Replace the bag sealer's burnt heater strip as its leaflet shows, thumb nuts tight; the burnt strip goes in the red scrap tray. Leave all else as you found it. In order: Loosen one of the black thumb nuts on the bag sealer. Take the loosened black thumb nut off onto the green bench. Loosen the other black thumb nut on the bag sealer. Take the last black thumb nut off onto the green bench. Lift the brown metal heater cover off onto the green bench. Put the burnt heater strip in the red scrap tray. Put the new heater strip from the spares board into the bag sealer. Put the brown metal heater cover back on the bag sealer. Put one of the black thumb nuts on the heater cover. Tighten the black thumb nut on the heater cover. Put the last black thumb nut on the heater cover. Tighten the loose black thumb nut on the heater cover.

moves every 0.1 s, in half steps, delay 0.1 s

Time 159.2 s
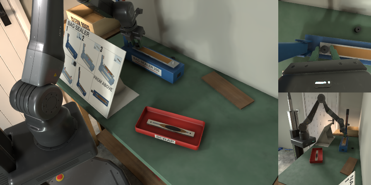C545 R486662499517594529587500451037e435539434

R498496498500424500500
R496498499500418500500
R496498499502412500500
R497498497502404500500
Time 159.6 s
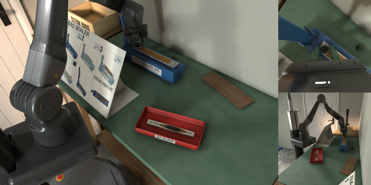C545 R485662499498594534600500506037e441539432

R499498496500392500500
R497498497500384500500
R497498497500380500500
R497498495500402500500
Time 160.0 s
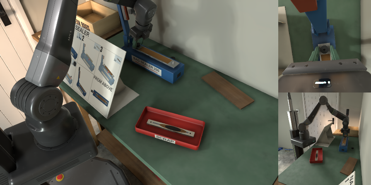C545 R485662499474594522564500577037e448545435

R499498496500446500500
R499498496500480500484
hold
R498498498500522500500
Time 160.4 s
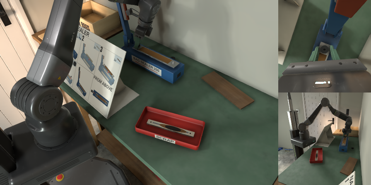C545 R485662498468594510532500595037e451550439

R500498500500570500500
R502498500500604500500
R502498500500616500500
R502498498500614500500
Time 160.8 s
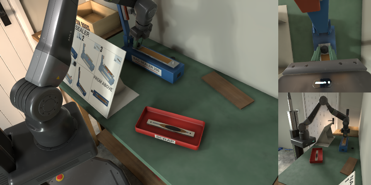C545 R485662499478594526577501564026e449546436

R502498498500604500493
R502498498500596500504
R503498497500588500500
R503498497500580500500
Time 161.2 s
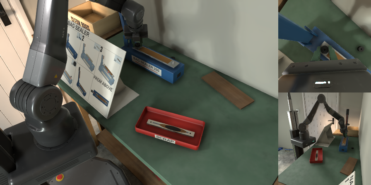C545 R485662499503594534600500492026e441540432

R501498496500574500500
R500498498500552500500
R500498498500526500510
R500498498500510500500
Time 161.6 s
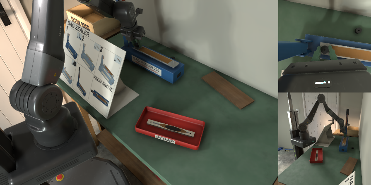C545 R486662499517594529586500449036e436539433

R499498496500502500500
R498498498500476500500
R498498498500444500500
R498498498500426500500
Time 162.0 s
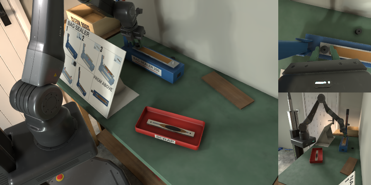C545 R486662499514594531591500458036e436538433

R497498497500420500500
R496498499500414500500
R497498497500406500500
R497498497500396500500
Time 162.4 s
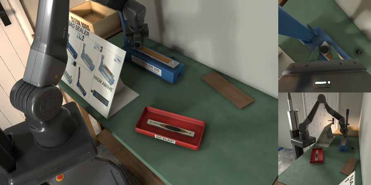C545 R485662499494594533598500518036e442540432

R497498497500386500500
R497498495500380500500
R499498496500390502500
R499498496502432502500
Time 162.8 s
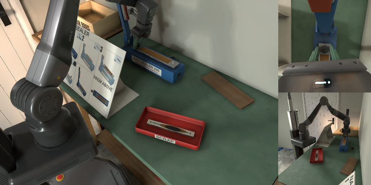C545 R485662498471594517551500586036e449547436

R499498496502474500484
R499498496
R498500498500498500500
hold
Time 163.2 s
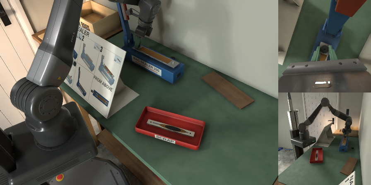C545 R485662498468594511532500595027e451550439

hold
R498500498500500500493
R498500498500500500504
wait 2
R500500500500550500500
R500500500500600500500
R502500500500618500500
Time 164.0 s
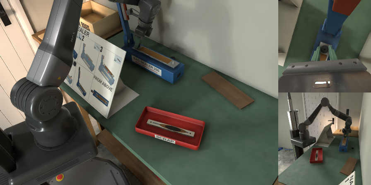C545 R485662498469594515545500589027e451548438

R502500500500616500500
R502500500500608500500
R502500500500598500500
R502500498500590500500
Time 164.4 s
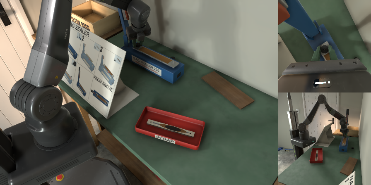C545 R485662499492594533597500525026e444541432

R502500498500584502500
R502500498500578502500
R500500498502562500500
R500498498502536500500
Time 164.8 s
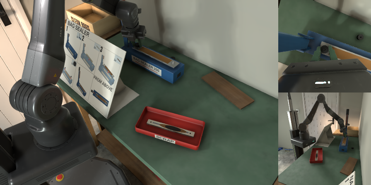C545 R486662499513594531592500462026e437539433

R500500498500516500510
hold
R500500498500486500500
R500500498500456500500
